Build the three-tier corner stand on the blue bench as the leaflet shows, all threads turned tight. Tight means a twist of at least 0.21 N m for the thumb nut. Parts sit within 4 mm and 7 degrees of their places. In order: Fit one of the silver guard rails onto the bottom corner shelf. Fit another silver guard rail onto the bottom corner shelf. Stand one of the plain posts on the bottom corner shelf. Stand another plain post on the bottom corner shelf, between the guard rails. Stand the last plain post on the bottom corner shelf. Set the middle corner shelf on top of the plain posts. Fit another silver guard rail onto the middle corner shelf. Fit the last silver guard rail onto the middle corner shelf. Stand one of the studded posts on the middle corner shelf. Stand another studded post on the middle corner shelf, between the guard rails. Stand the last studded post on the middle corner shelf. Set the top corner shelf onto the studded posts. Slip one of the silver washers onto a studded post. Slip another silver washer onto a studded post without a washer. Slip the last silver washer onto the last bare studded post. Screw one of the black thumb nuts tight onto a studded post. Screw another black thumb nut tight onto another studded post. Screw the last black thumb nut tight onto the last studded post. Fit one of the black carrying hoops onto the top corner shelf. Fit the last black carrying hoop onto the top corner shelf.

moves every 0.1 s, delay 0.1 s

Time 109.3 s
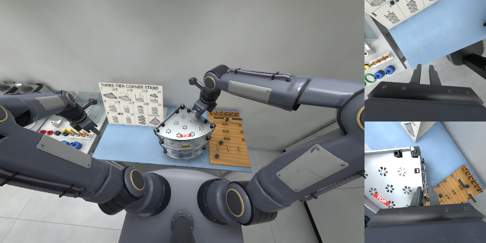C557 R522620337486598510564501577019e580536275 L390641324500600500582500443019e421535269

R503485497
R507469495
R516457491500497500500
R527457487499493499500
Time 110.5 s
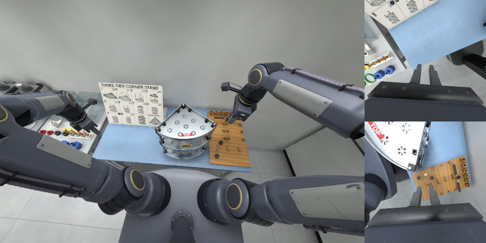C557 R556615323490599503532500595019e584533250 L390641324500600500582500443019e420535269

R506559497500496499500
R502558498
R498559499
R496559500
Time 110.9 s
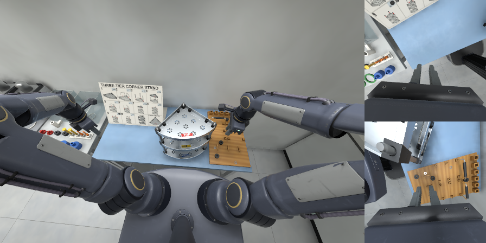C557 R559639322491600502526501597019e586535261 L390641324500600500582500443019e420535269

R495559500e508521551
R495558500
R495555500
R495551500
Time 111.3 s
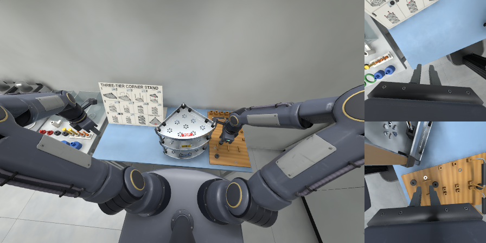C557 R558665322491600502526501597019e589543283 L390641324500600500582500443019e420535269

R497542500
R498528500
R499514499
R500504500
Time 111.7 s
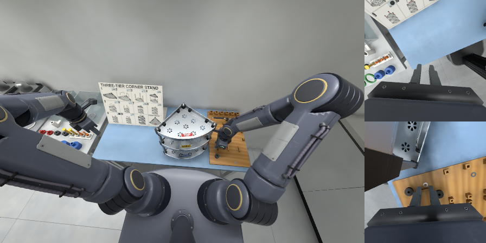C557 R556683322491600502526501597019e585553300 L390641324500600500582500443019e421535269

hold
R501499500500499500500
hold
hold
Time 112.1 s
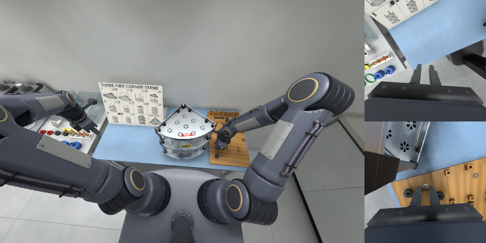C557 R556684323491600502525500597019e584553301 L390641324500600500582500443019e421535269

R499513499
R498524500
R498522500
R499513499
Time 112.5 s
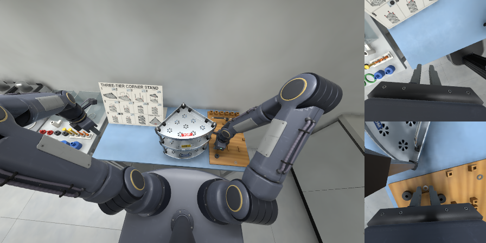C557 R555689323491600502525500597019e581557306 L390641324500600500582500443019e420535269

hold
R500501499500500500480
hold
hold
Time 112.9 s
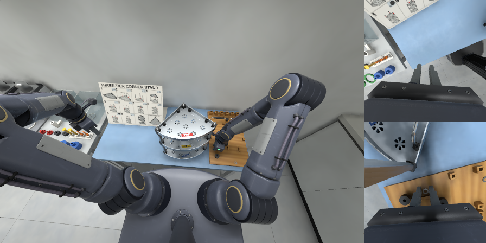C557 R555692323491600502525500597019e579559309 L390641324500600500582500443019e421535269

hold
hold
hold
R501498499
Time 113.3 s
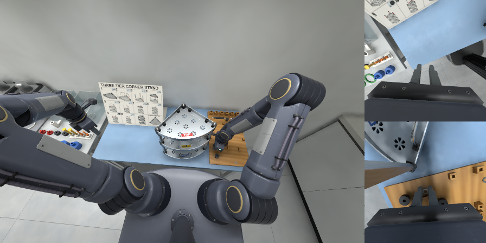C557 R555692323491600502525500597014e579559309 L390641324500600500582500443019e421535269

R502484498
R503466498
R505450498
R505442498
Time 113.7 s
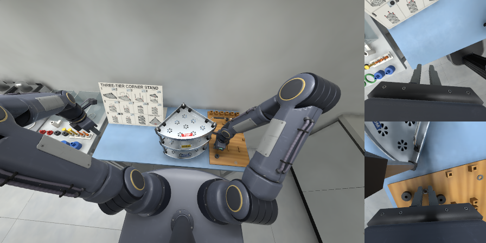C557 R556686323491600502525500597014e583554302 L390641324500600500582500443019e421535268

R505438498500500500500
R505438497
R506439497
R506439498
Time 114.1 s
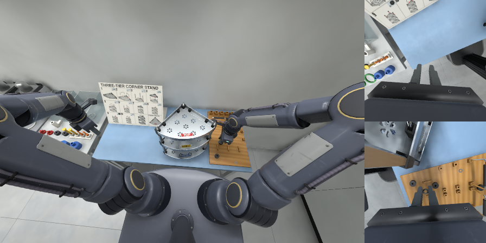C557 R558660322492600503525500597014e590542279 L390641324500600500582500443019e420535269

R505439498
R505438498
R505439498
R504437498
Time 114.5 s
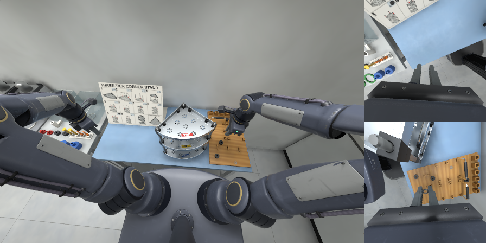C557 R560635322492600502525500597014e586534258 L390641324500600500582500443019e420535269

R498439497500501500500
R489444497
R472454497500502500500
R457470496499503500500
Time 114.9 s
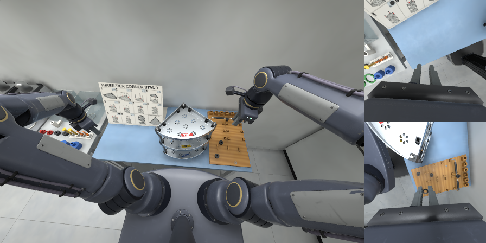C557 R559610321492600503526499597014e583533246 L390641324500600500582500443019e420535269

R446485496499503500500
R441494496500503501500
R439498496500503501500
R438499495500503501500
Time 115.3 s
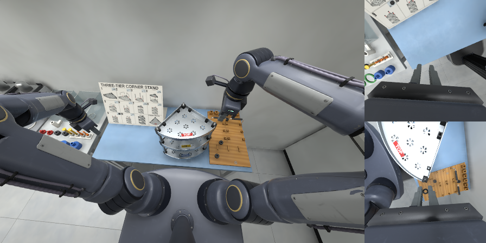C557 R538602320492600502530500595014e583533252 L390641324500600500582500443019e421535269

R440500495500503501500
R439499495501504501500
R438499495500504501500
R440499496500503500500
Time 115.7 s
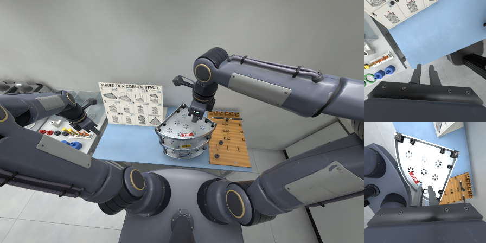C557 R512601318492600503535500594014e578534270 L390641324500600500582500443019e421535269

R438500496500503500500
R440501495501504501500
R448503495501503501500
R456505496501502501500
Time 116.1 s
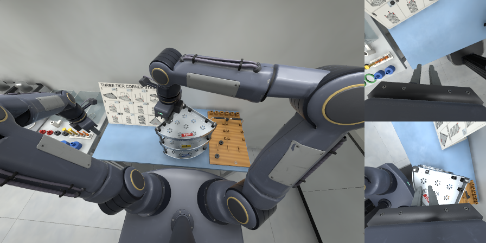C557 R486602317493600503540500592014e563536285 L390641324500600500582500443019e421535269

R473510498500502501500
R489514499
R499510499
hold
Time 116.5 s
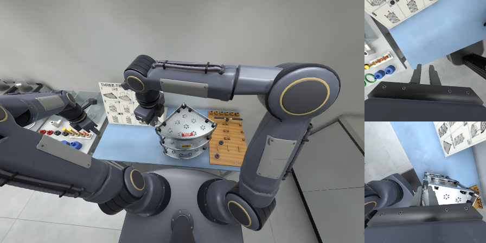C557 R473606316492600503542500591014e552539290 L391641324500600500582500443019e421535269

hold
hold
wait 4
R502507498
R502514497
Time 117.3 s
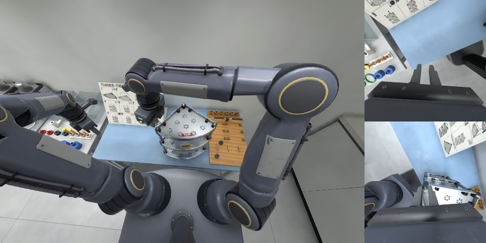C557 R473607316492600503542500591014e552539291 L390641324500600500582500443019e421535269

R502511498
hold
hold
hold
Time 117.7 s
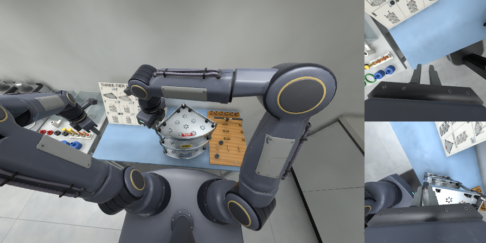C557 R473611316492600503542500591014e552539291 L390641324500600500582500443019e421535269

R501504499e501502505
R501508499
R502511499
R501509498
R501505498
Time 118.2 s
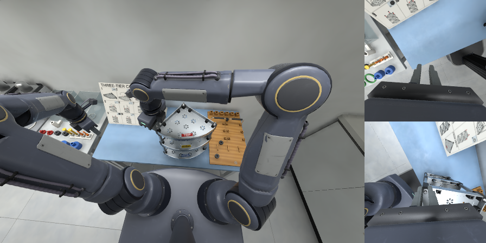C557 R474614316492600503542500591014e552540293 L390641324500600500582500443019e421535269

hold
hold
hold
R501499499500500500510
R501499499500500500508
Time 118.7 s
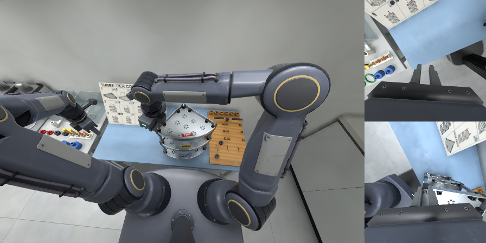C557 R474615315492600503542500591014e552540293 L390641324500600500582500443019e421535269

hold
hold
R501491499
R502476500
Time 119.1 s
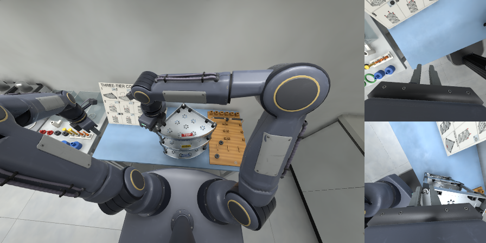C557 R474615315492600503542500591022e552540293 L390641324500600500582500443019e421535269

R511469504500504500500
R526473511500510499500
R542483520500516499500
R552495525499520499500
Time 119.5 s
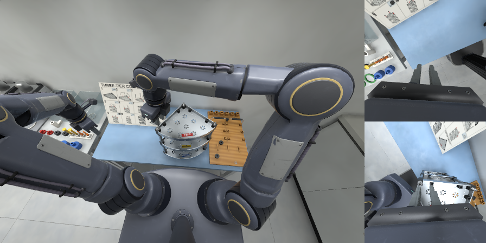C557 R481604319493600504551500586022e556538289 L391641324500600500582500443019e421535269

R556504528499522499500
R557508528499522499500
R558509528499523498500
R557509527499522498500
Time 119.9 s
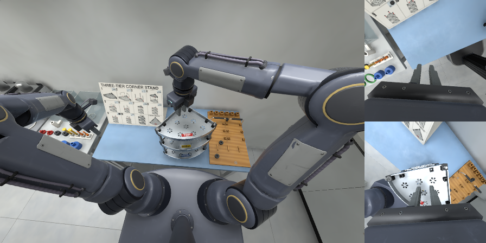C557 R504606331496600504575501566022e568536283 L390641324500600500582500443019e421535269

R557510527499522499500
R556513527499522499500
R555518527499522499500
R553524526499521499500
